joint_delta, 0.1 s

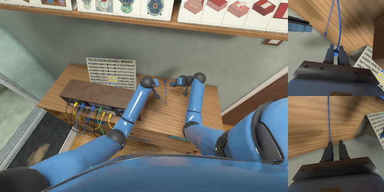R joints 26 17 87 36 -88 -18, 596 -323 119, 47 42 -78, -5 89 45, 21. L joints -38 25 85 -3 -74 43, 580 -166 165, 49 -33 -81, 1 93 -37, 17. Torso joints 702. Base. Camera 98 -12 833, 52 -9 -85, -17 -99 0

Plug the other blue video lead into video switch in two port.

R428561406354578520510 L513514509462429493483 B500500500
